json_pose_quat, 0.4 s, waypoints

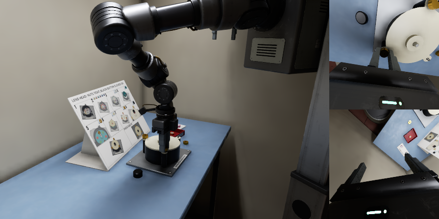R 457 -21 488, 0 0 -100, 0 100 0, 110. L 235 421 93, 0 0 -100, 57 -82 0, 23. Base. Camera -455 808 479, 84 -47 -29, -48 -88 2
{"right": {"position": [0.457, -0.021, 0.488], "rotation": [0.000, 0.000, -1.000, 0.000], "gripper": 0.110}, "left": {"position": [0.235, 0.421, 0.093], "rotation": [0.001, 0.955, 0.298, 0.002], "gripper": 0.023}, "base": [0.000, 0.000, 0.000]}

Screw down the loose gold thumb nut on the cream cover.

{"right": {"position": [0.456, -0.021, 0.488], "rotation": [0.000, 0.001, -1.000, 0.000]}, "left": {"rotation": [-0.003, 0.982, -0.191, 0.001], "gripper": 0.000}}
